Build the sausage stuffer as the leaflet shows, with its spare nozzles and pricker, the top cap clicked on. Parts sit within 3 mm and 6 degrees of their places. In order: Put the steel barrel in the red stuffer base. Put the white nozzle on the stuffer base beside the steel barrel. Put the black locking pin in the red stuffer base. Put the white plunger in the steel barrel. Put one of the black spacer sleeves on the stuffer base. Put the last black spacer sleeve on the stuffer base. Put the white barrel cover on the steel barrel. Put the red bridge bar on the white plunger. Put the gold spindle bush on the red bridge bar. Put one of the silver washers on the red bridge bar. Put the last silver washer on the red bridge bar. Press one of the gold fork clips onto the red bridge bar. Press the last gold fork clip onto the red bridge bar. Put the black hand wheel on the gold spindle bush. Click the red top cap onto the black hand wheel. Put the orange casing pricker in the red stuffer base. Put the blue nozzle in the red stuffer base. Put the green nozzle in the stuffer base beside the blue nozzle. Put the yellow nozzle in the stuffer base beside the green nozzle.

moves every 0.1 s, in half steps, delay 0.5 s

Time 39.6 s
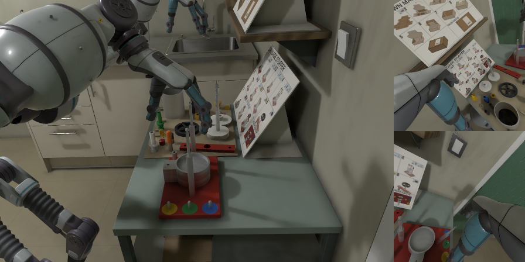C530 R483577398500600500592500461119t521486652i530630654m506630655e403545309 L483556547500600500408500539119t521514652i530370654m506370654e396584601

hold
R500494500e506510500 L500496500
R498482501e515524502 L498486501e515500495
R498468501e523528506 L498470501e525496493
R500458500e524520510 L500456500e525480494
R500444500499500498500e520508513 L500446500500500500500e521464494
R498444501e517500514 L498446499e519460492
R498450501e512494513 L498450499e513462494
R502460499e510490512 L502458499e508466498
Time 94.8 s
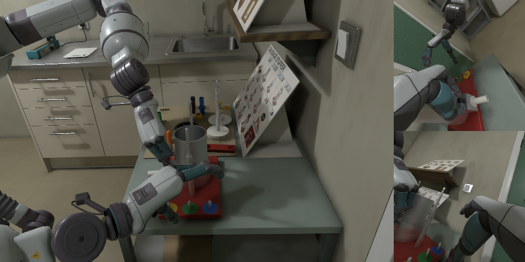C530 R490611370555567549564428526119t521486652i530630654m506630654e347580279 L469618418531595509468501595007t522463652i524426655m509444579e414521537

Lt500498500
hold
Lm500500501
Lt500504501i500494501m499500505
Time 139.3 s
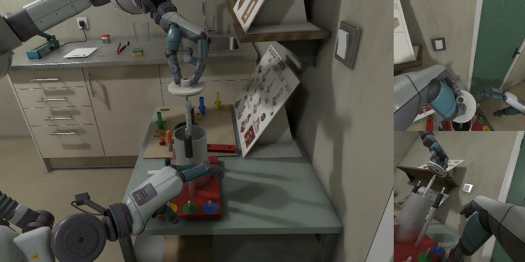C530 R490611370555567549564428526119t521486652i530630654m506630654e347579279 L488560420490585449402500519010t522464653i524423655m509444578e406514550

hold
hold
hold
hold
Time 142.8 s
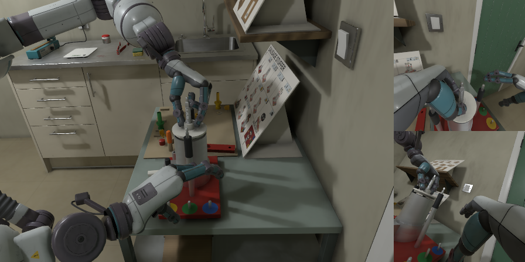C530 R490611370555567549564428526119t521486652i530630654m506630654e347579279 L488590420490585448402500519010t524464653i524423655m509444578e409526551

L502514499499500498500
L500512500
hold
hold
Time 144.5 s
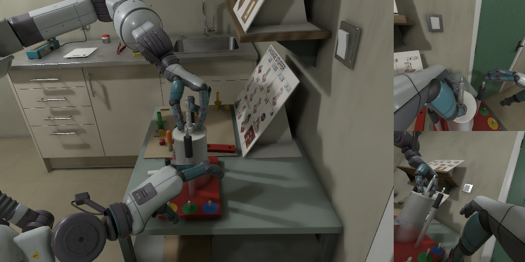C530 R490611370555567549564428526119t521486652i530630654m506630654e347579279 L488592420492585447402503519014t523466653i523421655m509444578e409528552

L500472548515534495500t499504500m500500506
L503484539513532496500t499501500
L503494532511530495500m500500502
L506504527511528495500
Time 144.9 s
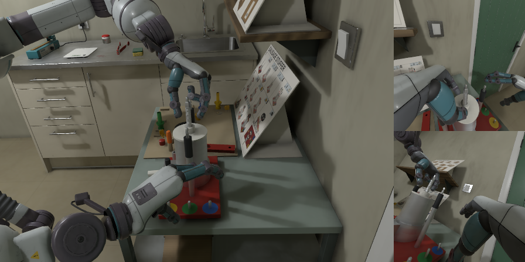C530 R490611370555567549564428526119t521486652i530630654m506630654e347579279 L488583426490587451404504526029t522477653i522409655m509445586e406524556

L510514526511526495500e506520498
L512528526511530495500e509528495
L515540529510534493500e513538494
L520554532510536491500e514544492
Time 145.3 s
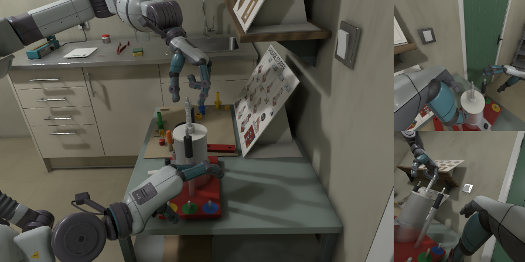C530 R490611370555567549564428526119t521486652i530630654m506630654e347580279 L488579435483591463412504548035t521481653i522404655m509446592e404527559

L522560531510536491500
L518574532510538491500
L520572532509538489500
L518578532509538489500
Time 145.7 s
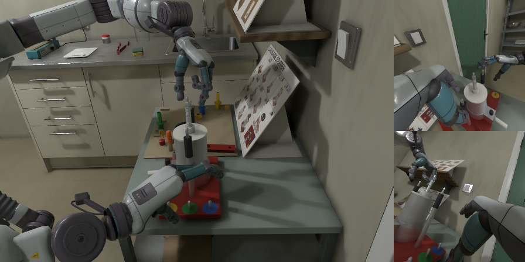C530 R490611370555567549564428526119t521486652i530630654m506630654e347580279 L490584441481595474424503565035t521480653i522404655m509446593e406533559

L515576529507538489500e513546481
L514570527507538489500
L514562525507538489500
L510556520505538490500
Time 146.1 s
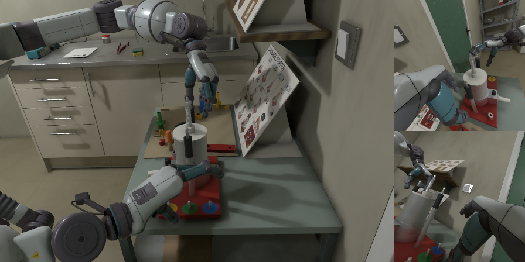C530 R490611370555567549564428526119t521486652i530630654m506630654e347580279 L494598448483597485444503583035t521480653i522404655m509446593e409544556

L507546515505540488500
L506534513503540489500e511520476
L503524510503538489500
L502520506503538489500
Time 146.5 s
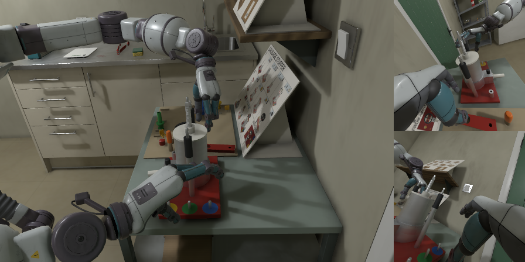C530 R490611370555567549564428527119t521486652i530630654m506630654e347579279 L497612455487599494469502595035t521480653i522404655m509446593e412554552

L501518504503536491500
L501522502502526493500
L500526500501514496500
L501522502
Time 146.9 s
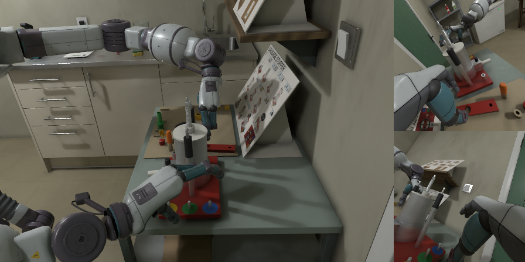C530 R490611370555567549564428527119t521486652i530630654m506630654e347580279 L499620457494600498496502600035t521480653i522404655m509446593e414559548

L500508500500502500500
hold
hold
L500500500
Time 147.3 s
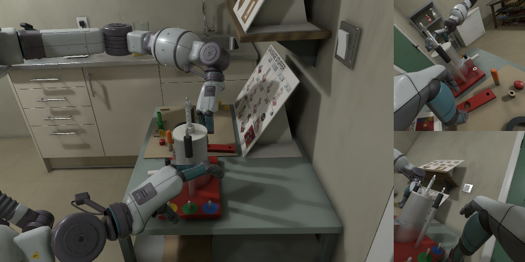C530 R490611370555567549564428526119t521486652i530630654m506630654e347579279 L499625458500600500516500599035t521480653i522404655m509446593e415563544

hold
L501504502t500498500i500502500
L501526502t500495500i500505500e498506501
L501548502t500492500i500508500e498516499
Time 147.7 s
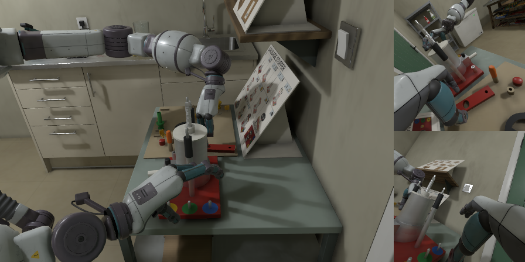C530 R490611370555567549564428526119t521486652i530630654m506630654e347579279 L499626458500600500516500599035t521480653i522404655m509446593e416563544

L498550501t500489500i501510500
L500532500499500498500t500490500i501511500
L500514500t500491500i501507500
Lt500497500i500505500
L500502500t500501500
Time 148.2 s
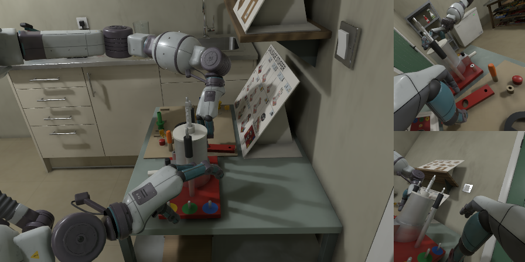C530 R490611370555567549564428526119t521486652i530630654m506630654e347580279 L499631458500600500516500599029t521476653i522408655m509446593e416565543

Lt501496499i501508498m500500497
Lt501489497i502513496m500501496
Lt501487497i502513496
Lt501486497i502514497m500500496
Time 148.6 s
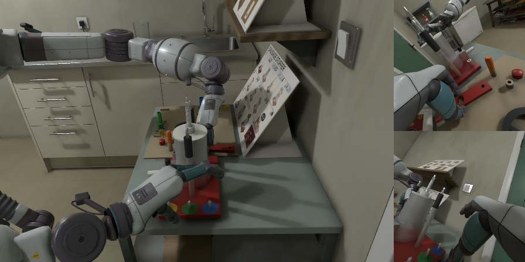C530 R490611370555567549564428526119t521486652i530630654m506630654e347580279 L499635458500600500516500599016t521468653i523416655m509446593e415567543

Lm500500496
Lm500500496
Lm500500496
hold
L501500504500494500500t502486497m500500496
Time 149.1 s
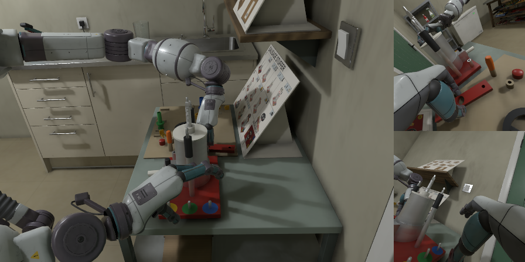C530 R490611370555567549564428526119t521486652i530630654m506630654e347580279 L499635458500600500516500599014t521468653i523418654m509447589e415567543

L502500506500490500500
L502498508500486500500m500499497
L503498510500484500500
L505498509500484500500
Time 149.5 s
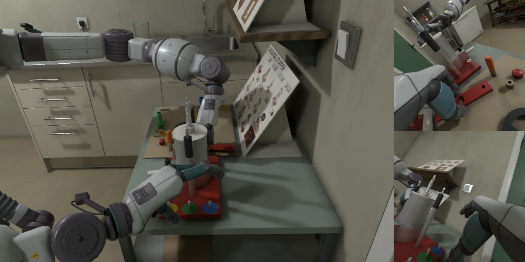C530 R490611370555567549564428526119t521486652i530630654m506630654e347580279 L499635458500600500516500599015t521468653i523419655m509446584e415567543

L502498508500486500500m500499499
L502498508500486500500
L502498508500486500500e493488517
L502498508500484500500
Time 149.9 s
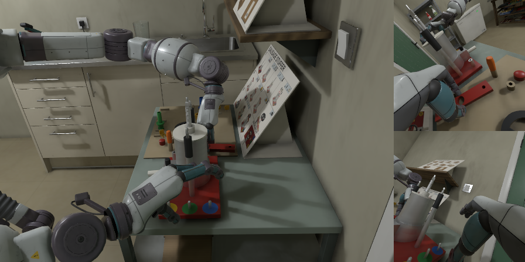C530 R490611370555567549564428526119t521486652i530630654m506630654e347580279 L499635459500600500509500600015t521468653i523419655m509446580e414567546

L502498508500484500500
L502500508499486498500
L502500508499486498500
L503500510500484500500
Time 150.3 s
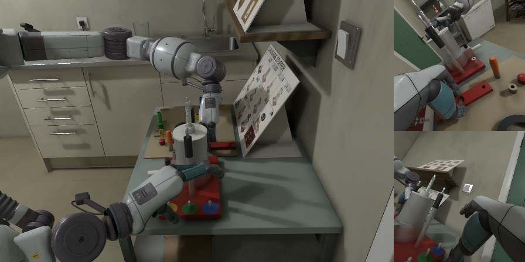C530 R490611370555567549564428526119t521486652i530630654m506630654e347580279 L500635461500600500498500600016t521468653i523419655m509445579e412566549

L502498508500484500500
L502498508500486500500
L502500508500486500500
L502500508500486500500
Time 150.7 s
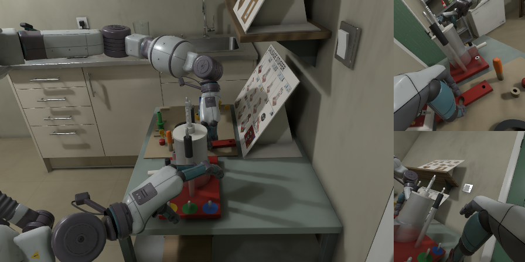C530 R490611370555567549564428526119t521486652i530630654m506630654e347580278 L500635463500600500488500599016t521468653i523419655m509444579e411564553

L502500508500484500500
L502500508500484500500
L502500508500486500500e495486510
L502500508500486500500
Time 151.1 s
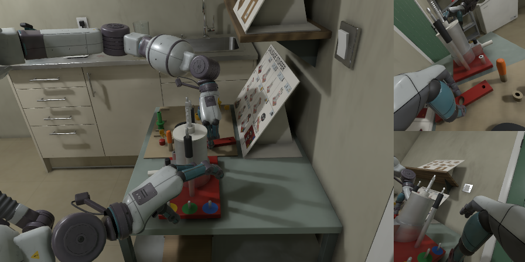C530 R490611370555567549564428526119t521486652i530630654m506630654e347580279 L501635464500600500477500597016t521468653i523419655m509444579e409563555

L503500510499484498500
L502500508499484498500
L502500508500486500500
L502500508500486500500
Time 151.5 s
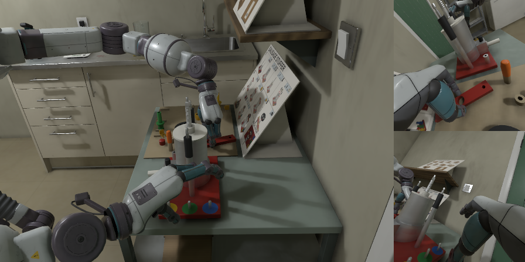C530 R490611370555567549564428526119t521486652i530630654m506630654e347580279 L501635466500600500467500594016t521468653i523419655m509444579e408562558

L502500508500486500500
L502500508500484500500
L502500508500484500500
L503500510500486500500
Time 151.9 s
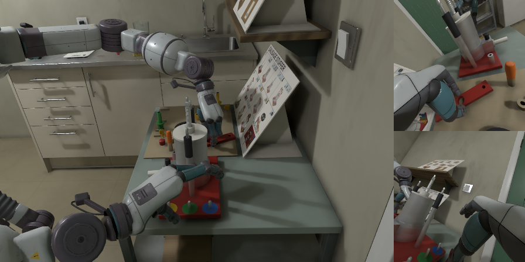C530 R490611370555567549564428526119t521486652i530630654m506630654e347580279 L502635467501600500457500590016t521468653i523419655m509444579e407560560

L502500508500488500500e494484508
hold
hold
hold
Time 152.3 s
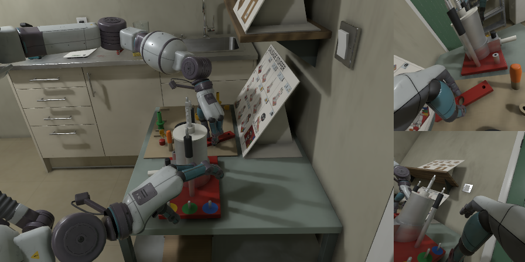C530 R490611370555567549564428526119t521486652i530630654m506630654e347580279 L502635469500600500448500585016t521468653i523419655m509444579e405558562

hold
hold
Lt501493499i501507499
Lt499500500i500501500
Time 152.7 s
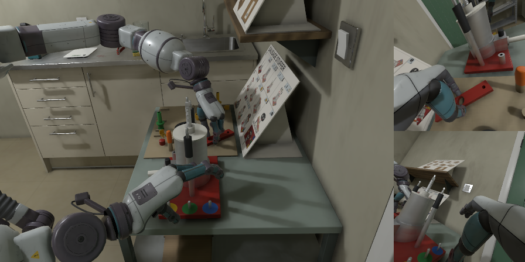C530 R490611370555567549564428526119t521486652i530630654m506630654e347580279 L503635470500600500442500581016t521468653i523419655m509444579e405556563

Lt500501500i500499500
L500500500
Lt500501500i500499500
Li500499500
Lt500505500i499495500m500500501
Lt501508500i499491499m500501506
Lt501510500i499489499m500500507
Lt500506500m500500507
Lt500502500m500500507
Li500499500m500501506
